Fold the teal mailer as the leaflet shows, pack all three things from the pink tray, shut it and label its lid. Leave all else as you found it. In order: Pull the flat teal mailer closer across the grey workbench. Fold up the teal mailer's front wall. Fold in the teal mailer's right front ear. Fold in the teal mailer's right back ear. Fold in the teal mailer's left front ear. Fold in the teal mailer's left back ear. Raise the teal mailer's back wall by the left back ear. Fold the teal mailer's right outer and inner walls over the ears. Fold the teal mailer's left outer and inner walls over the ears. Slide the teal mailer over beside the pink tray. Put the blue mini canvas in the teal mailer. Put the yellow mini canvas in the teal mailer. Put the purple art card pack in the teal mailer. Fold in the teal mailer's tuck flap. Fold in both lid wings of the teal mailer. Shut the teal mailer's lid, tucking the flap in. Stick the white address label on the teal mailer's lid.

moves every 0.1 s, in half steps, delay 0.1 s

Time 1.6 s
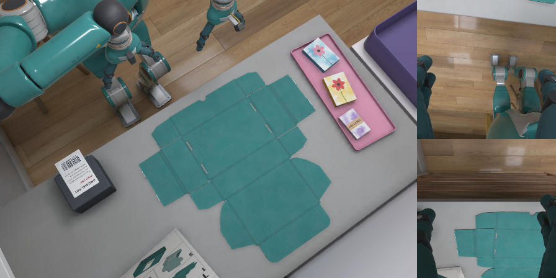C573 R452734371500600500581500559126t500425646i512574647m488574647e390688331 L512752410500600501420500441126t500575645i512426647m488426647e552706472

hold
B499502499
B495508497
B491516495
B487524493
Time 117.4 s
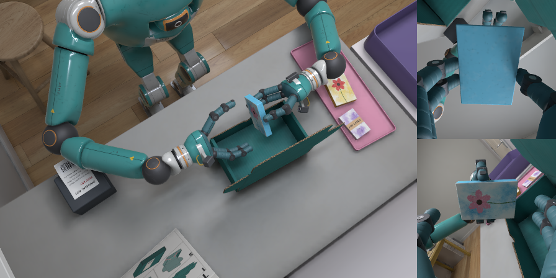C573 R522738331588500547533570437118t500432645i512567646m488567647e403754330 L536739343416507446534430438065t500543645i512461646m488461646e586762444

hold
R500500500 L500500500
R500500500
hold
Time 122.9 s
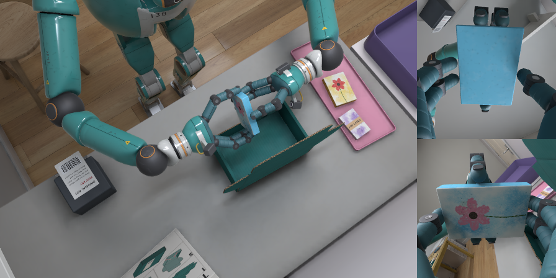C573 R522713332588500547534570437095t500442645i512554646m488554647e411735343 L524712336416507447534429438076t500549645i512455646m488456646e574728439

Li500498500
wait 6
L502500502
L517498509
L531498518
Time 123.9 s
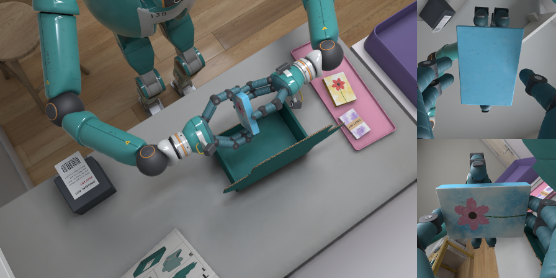C573 R522713331588500547534570437095t500441645i512554646m488553647e411735343 L524712336416507447534429438083t500551645i512450646m488450646e574728439

L538498521
R500500500500502504500 L540498523502502496500
R504502502498510522500 L552496526500510474500
R508506505493520539500 L561494532498520452500
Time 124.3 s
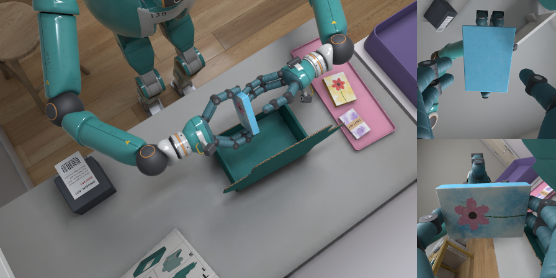C573 R522713331588501547533570437095t500441645i512554646m488553647e411735343 L532712340416508447533429437083t500551645i512450646m488450646e577727443

R508508505491524547500 L567492537500526442500
R508512505492524549500 L567496539502526442500
R510510503492524549500 L567496537501526440500
R512510503494524549500 L565498537501526440500
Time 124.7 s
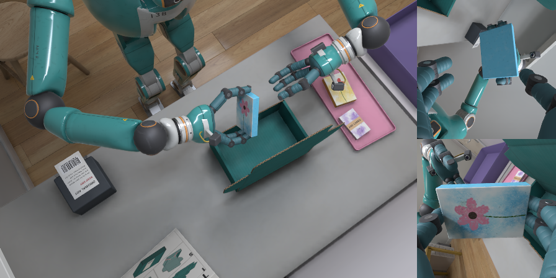C573 R524715332589533531498571430095t500441645i512554646m488553647e404718336 L546712348418542462492424435083t500551645i512450646m488450646e582709441

R514512505494524549500 L565500537502526442500
R516514505491524547500 L569506539500524442500
R518514505491526547500 L575514540499524440500
R520514504492526549500 L580522544501526440500
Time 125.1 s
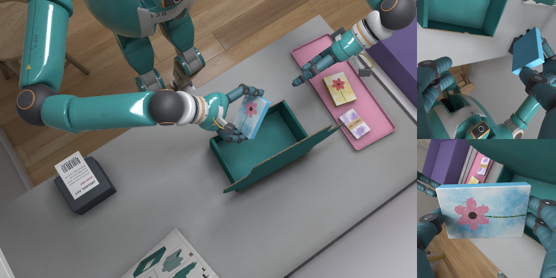C573 R527719332576564513461559430095t500441645i512554646m488553647e411699332 L562713357439575476448438441083t500551645i512450646m488450646e583694440

R524516504492524549500 L584528546501526440500
R528518504492524549500 L590534547500524442500
R530520504491526547500 L592538547500522448500
R533522506491526547500 L596542547500520452500
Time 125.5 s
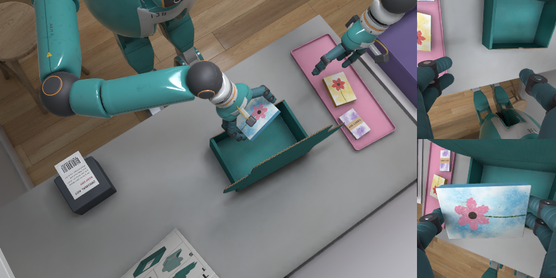C573 R531723332548588496431535437095t500441645i512554646m488553647e430687334 L582719367474595485416470455083t500551645i512450646m488450646e586688446

R535524505492524549500 L598544547501516460500
R530520504491522545500 L590542543500512468500
R518512503494514527500 L554526526501508482500
L519506509
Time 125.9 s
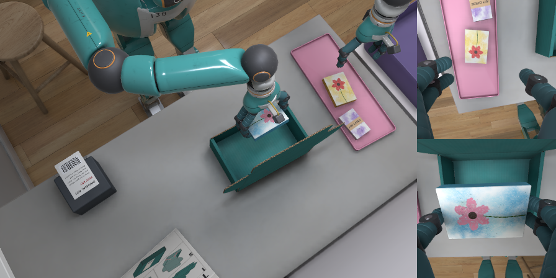C573 R537728333513598484413503451095t500441645i512554646m488553647e456680345 L603729377503599487406498466083t500551645i512450646m488450646e590689457

R498500498500500500500
hold
hold
hold
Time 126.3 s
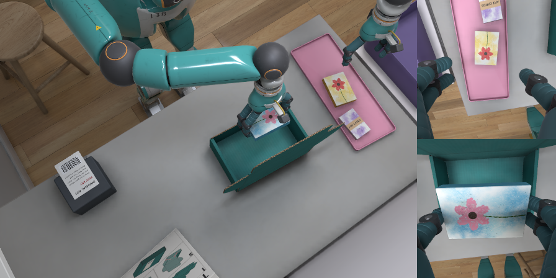C573 R538728333509598483412500453095t500441645i512554646m488553647e459679347 L605730378505599487405501468083t500551645i512450646m488450646e590689458

hold
hold
R500500498
hold
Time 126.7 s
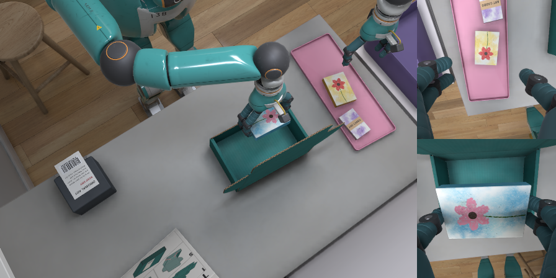C573 R538728333509598483412500453095t500441645i512554646m488553647e459680347 L605730379505599487405500468083t500551645i512450646m488450646e591689458

hold
hold
R500502500 L500504500
R502518500502500502500e504516494 L500520500e506516498
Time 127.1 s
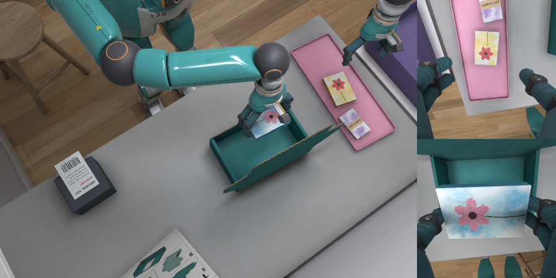C573 R538728333509598483412500453095t500441645i512554646m488553647e459680347 L605730378505599487405500468083t500551645i512450646m488450646e591689458

R502540500e506536479 L500542498502500502500e514536497
R500558498502500502500e504554468 L502558498504500502500e520554495
R500554498502500502500e501552466 L502552498e520556498
R500542500500500500500e502548470 L500544500e518554503
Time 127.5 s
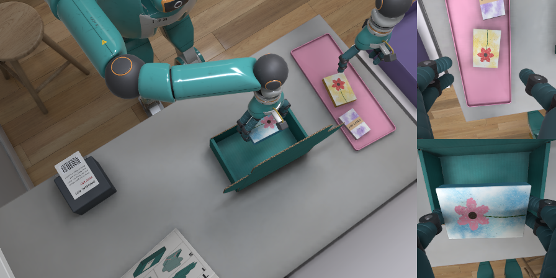C573 R538739333507599485412499453095t500441645i512554646m488553647e460687343 L605740378504599489405500468083t500551645i512450646m488450646e593696457

R498534500e500548474 L498536502e516552501
R500530500e500546478 L500530502e514548501
R500532500498500498500e501546482 L500532500498500500500e512548501
R500530500e501542484 L500530500e510544501
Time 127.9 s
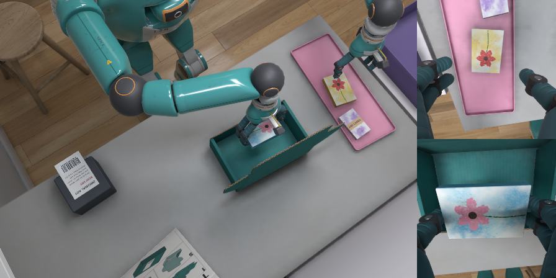C573 R538748333508599485412499453095t500441645i512554646m488553647e460698337 L605749379504599489405500468083t500551645i512450646m488450646e597708457

R500526500e501540486 L500528500e508544499
R498526502498500500500e503542488 L498526502500500498500e508546497
R500512500e501530492 L500512500498500498500e506536498
R500500500 L500500500
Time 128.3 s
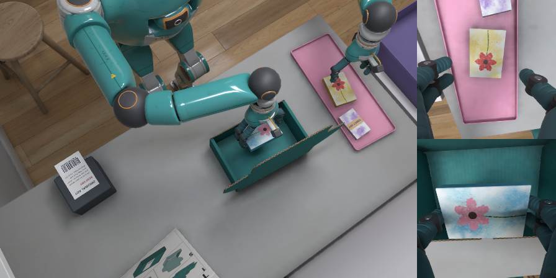C573 R538754333508598483412499452095t500441645i512554646m488553647e460708334 L605755379505599488405501468083t500551645i512450646m488450646e599718457

L500496500
hold
R500506500500500500500
hold
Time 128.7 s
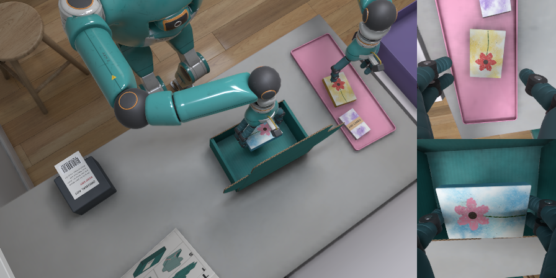C573 R538753333508598483412499453095t500441645i512554646m488553647e461709334 L605754379505599487405501468083t500551645i512450646m488450646e599720457

R502510498502500500500 L500502500
R510534493506500502500
R517558491510500503500
R517568493510498505500
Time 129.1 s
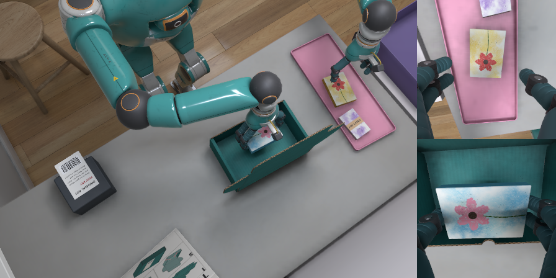C573 R540758332508599486412500453095t500441645i512554646m488553647e461711334 L605755379505599487405501468083t500551645i512450646m488450646e599720457

R512566495510498505500
R508562499510500505500
R504554502508500505500
R502542502506500504500
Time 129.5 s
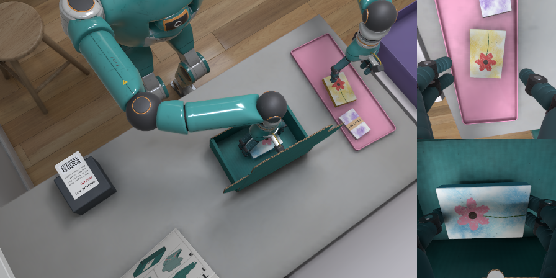C573 R542772332503600494412500452095t500441645i512554646m488553647e465719336 L605755378505599487405501468083t500551645i512450646m488450646e599720457

R502528502504500502500
R500514500
hold
hold
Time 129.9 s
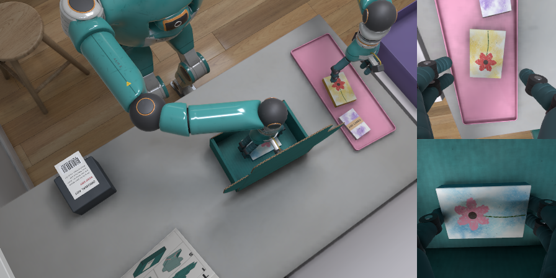C573 R542777332502600496412500452095t500441645i512554646m488553646e467722336 L605755379505599487405501468083t500551645i512450646m488450646e599720457

R500502500t500509501i500493501m500494501
R500504500t500502500i500498500m500499500
Rt500499500i500501500m500501500
Rt500498500i500502500m500502500
R500502500t500497500i500504500m500504500
R498490500t500496500i500506500m500508500
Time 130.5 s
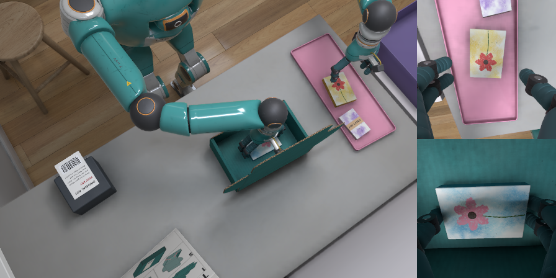C573 R542777332502600496412500452099t500438645i512555646m488554646e467722337 L605755379505599487405501468083t500551645i512450646m488450646e599720457

R496446502492500495500t500492500i500511500m500514500
R492398505481500489500t500495500m500510500
R472384500479496488500t500498500i500505500m500505500
R445396492481492489500 L500504500
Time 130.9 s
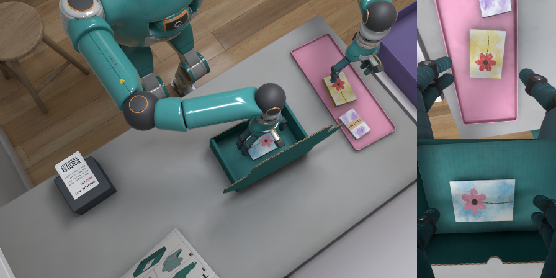C573 R541762332507599487413500451117t500431645i512566647m488566646e464716335 L605755378505599487405500468083t500551645i512450646m488450646e599720457

R418416482483488493500 L500530498504500502500
R398434476484484495500 L500556496506502504500
R388448476484476497500 L502568494508502503500
R380456481482470497500t500501500 L502568496508500501500
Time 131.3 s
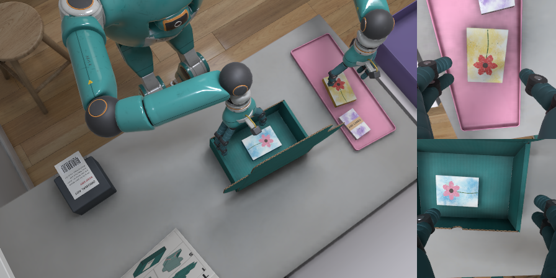C573 R522745328515596475418498442117t500432645i512566647m488567646e446706327 L605763378503599490405500468083t500551645i512450646m488450646e599722456

R381462485482466497500 L502560496
R379462485482464499500 L500550498
R381462485480464500500 L500536498500500500500
R387466486482468499500 L500526498
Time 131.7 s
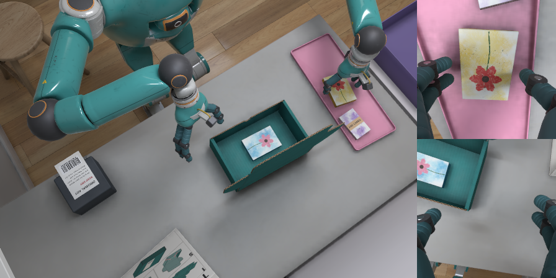C573 R496736324525591466436489424116t500433645i512566647m488567646e416702324 L605775378502600493405500468083t500551645i512450646m488450646e598728455

R429480491488480501500 L500512498
hold
hold
L502502500
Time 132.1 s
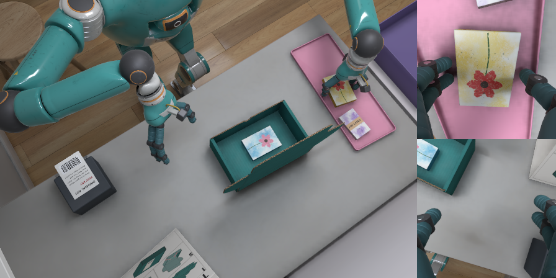C573 R483732323530588463446483418116t500433645i512566647m488567646e396701329 L605778377502600493405500468083t500551645i512450646m488450646e598729455

R500500500
hold
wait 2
L498500500
hold
